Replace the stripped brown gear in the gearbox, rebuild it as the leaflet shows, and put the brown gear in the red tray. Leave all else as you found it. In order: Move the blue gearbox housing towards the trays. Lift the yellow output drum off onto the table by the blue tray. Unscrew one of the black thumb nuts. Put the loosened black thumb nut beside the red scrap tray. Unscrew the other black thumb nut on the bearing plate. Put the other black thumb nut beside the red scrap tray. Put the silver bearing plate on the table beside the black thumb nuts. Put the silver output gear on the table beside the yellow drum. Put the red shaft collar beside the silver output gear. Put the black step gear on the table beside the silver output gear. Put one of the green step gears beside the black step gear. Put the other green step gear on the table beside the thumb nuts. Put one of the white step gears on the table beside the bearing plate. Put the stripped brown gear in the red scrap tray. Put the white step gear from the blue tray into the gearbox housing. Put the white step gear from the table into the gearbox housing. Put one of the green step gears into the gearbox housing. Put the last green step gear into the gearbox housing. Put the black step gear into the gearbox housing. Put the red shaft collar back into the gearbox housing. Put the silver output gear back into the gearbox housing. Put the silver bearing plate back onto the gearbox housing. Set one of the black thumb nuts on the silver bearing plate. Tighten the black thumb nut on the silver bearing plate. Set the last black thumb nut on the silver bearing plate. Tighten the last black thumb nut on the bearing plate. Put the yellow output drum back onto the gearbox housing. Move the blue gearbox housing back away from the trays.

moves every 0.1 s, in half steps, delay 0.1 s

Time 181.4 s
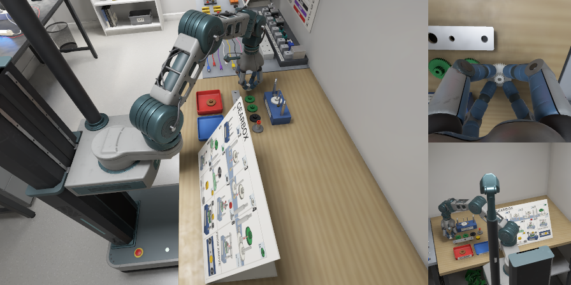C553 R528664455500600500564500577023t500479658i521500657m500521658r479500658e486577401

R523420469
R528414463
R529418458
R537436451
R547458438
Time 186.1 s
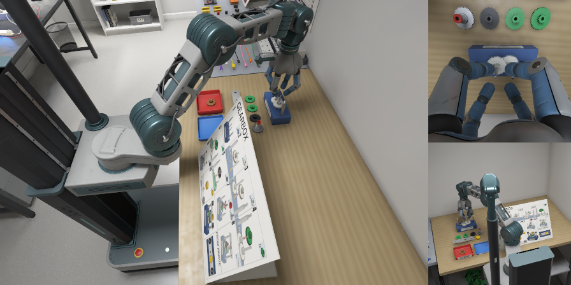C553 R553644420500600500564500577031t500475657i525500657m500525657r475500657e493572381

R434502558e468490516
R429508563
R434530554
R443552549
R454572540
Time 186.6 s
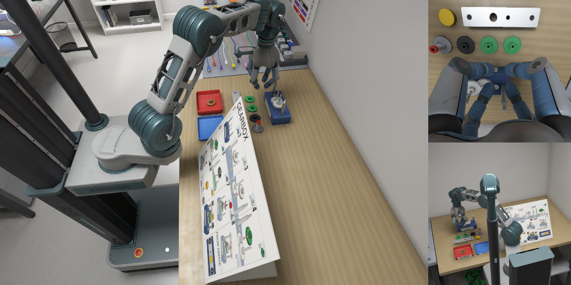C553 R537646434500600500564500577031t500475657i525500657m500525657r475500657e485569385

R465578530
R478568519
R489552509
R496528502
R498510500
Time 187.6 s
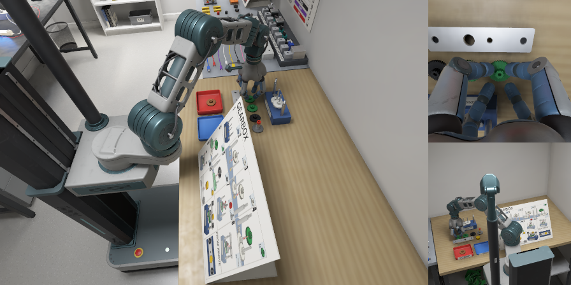C553 R529667441500600500564500577031t500475657i525500657m500525657r475500657e485573391

R500520500
hold
hold
Rt500505500i495500500m500495500r505500500
hold
Rt500505500i495500500m500495500
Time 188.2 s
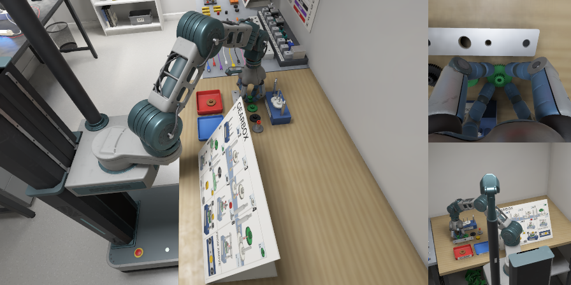C553 R529671441500600500564500577030t500476657i525500657m500525657r476500657e486574392

Rt500505500i495500500m500495500r505500500
Rt500501500i495500500m500499500r501500500
Rt500503498i496500498m500496498r504500498
Rt500506497i492500496m500491496r509500496
Rt500509495i487500493m500487493r514500493
Rt500509496
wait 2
R500494500
R500486500
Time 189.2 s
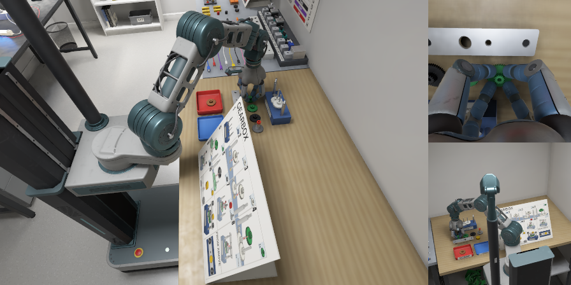C553 R529670441500600500564500577023t500479658i520500658m500521658r479500658e486574392

R500478500
R500476500
R502468498
R506456497
R513436492
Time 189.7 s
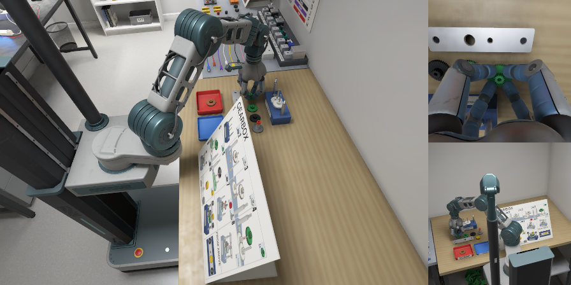C553 R529665441500600500564500577023t500479658i520500658m500521658r479500658e485572391

R521422488
R526414485
R532416482
R543436475
R556458465
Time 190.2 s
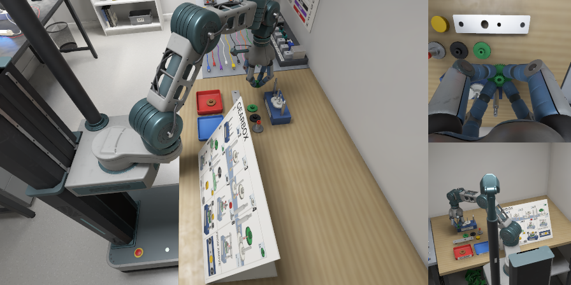C553 R534647438500600500564500577023t500479658i520500658m500521658r479500658e484568387

R570480458
R576494457
R564502464
R545504473
R522502485
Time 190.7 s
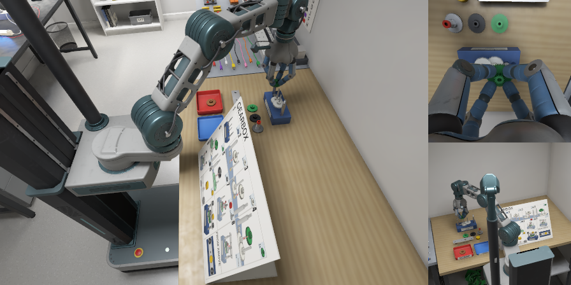C553 R552639428499600500564500577023t500479658i520500658m500521658r479500658e493572386

R507500495
hold
hold
hold
R498516500e504508496
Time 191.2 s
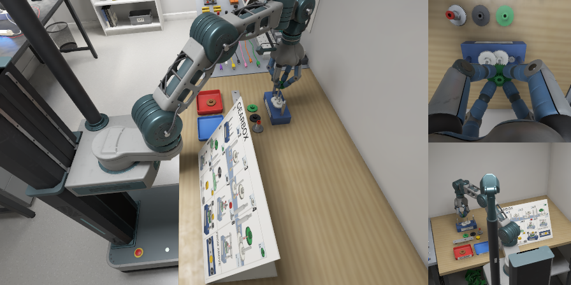C553 R555639426500600500564500577023t500479658i520500658m500521658r479500658e495573386

R498530500
R500530500
R500520500
R498510500
hold
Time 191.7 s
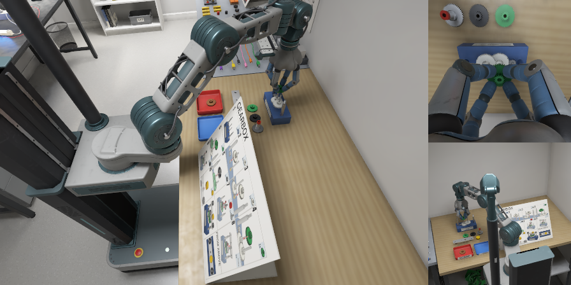C553 R554644426500600500564500577023t500479658i520500658m500521658r479500658e495575385

hold
hold
hold
R500514500
R500530500
R500542500
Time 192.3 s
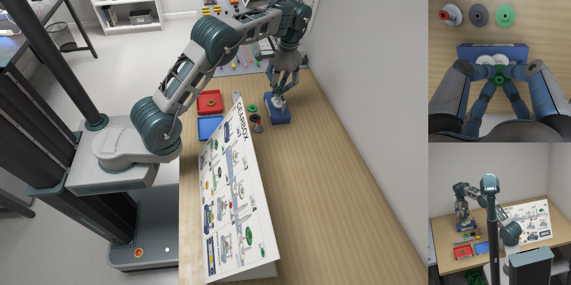C553 R554646426500600500564500577023t500479658i520500658m500521658r479500658e495575385

R500542500
R500532500
R500520500i488500494m500487494r513500494
R500508500t500506497i492500495m500491495r509500495
Rt500500499i499500498m500498498r502500498
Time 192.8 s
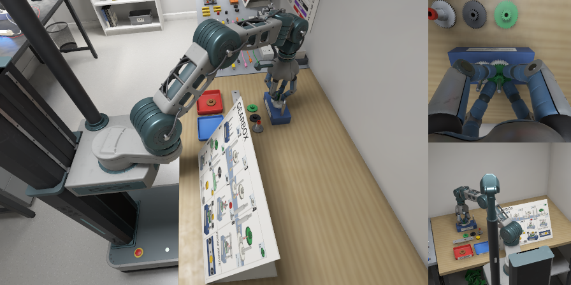C553 R554655426500600500564500577023t500479658i520500658m500521658r479500658e496577385

Rt500496500i504500500m500503500r497500500
Rt500495500i505500500m500504500r496500500
hold
hold
hold
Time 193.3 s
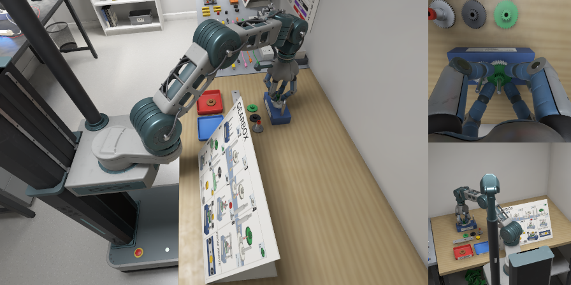C553 R554656426500600500564500577031t500475657i525500657m500525657r475500657e496577385

hold
R500482500t500501500
R500464500
R500456500
R498458500
R490464499
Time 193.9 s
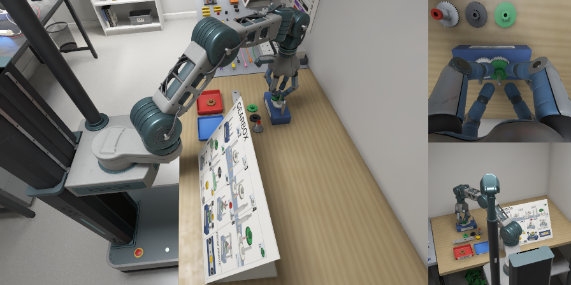C553 R554650426500600500564500577031t500475657i525500657m500525657r475500657e495576385

R474470501
R450486500
R430500500
R422522501
R426544503
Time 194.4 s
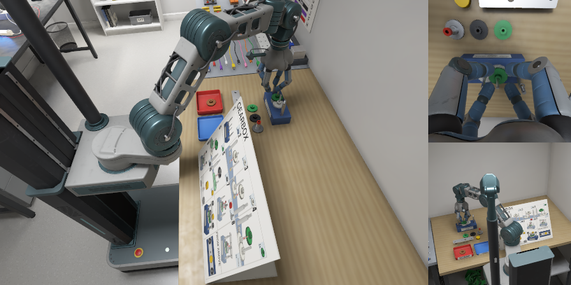C553 R545644426500600500564500577031t500475657i525500657m500525657r475500657e488569382

R442570503
R460584501
R478578499e504518502
R488558499
R496530498
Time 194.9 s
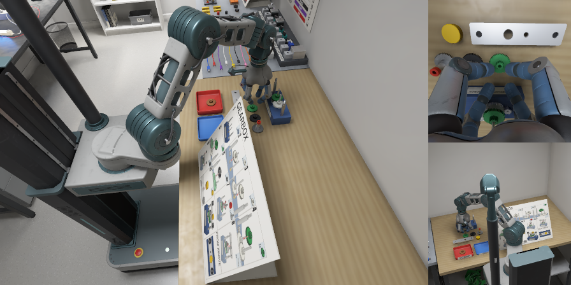C553 R532660427500600500564500577031t500475657i525500657m500525657r475500657e484568381

hold
hold
hold
hold
R500514500
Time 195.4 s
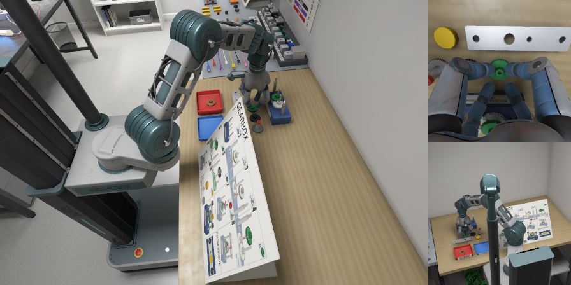C553 R531665426500600500564500577031t500475657i525500657m500525657r475500657e484569381

R500528498
R500530498
R500520500
hold
hold
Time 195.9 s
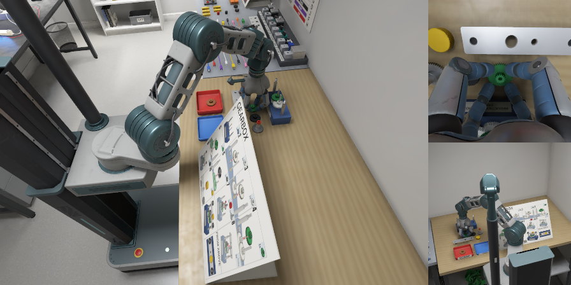C553 R531671426500600500564500577031t500475657i525500657m500525657r475500657e486571382

Rt500505500i496500500m500496500r505500500
hold
Rt500505500i496500500m500496500r505500500
R500502500t500505500i496500500m500496500r505500500
Rt500499500i496500500m500498500r505500500
Rt500501500i499500500m500499500r501500500
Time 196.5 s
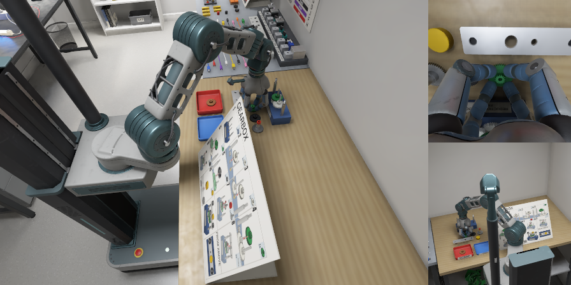C553 R531671426500600500564500577023t500480658i522500657m500522657r479500658e486571382

Rt500504498i495500497m500494497r506500497
Rt500508497i490500495m500490495r510500495
Rt500509496i487500494m500487494r513500494
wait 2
R500494500
R500486500
R500478500
R500476500
R502464498
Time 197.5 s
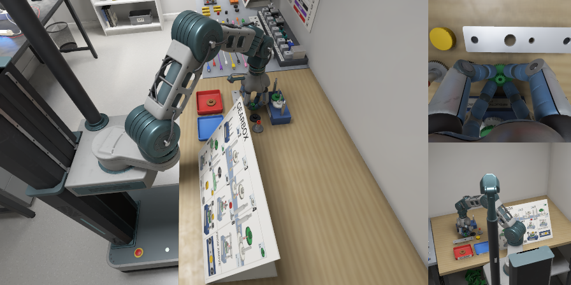C553 R531667426500600500564500577023t500480658i522500658m500522658r480500658e485570381

R508446497
R517422494
R525406493
R535406490
R547418484
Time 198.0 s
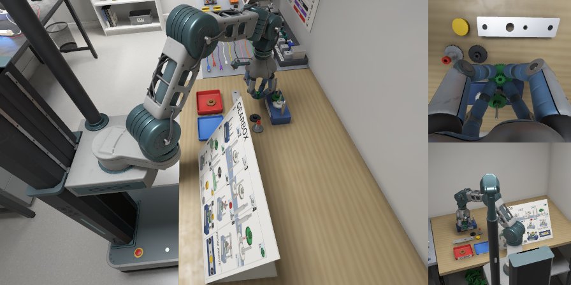C553 R534651425500600500564500577023t500480658i522500658m500522658r480500658e483565378

R568448478
R584478474
R578496477
R560502481
R533502488
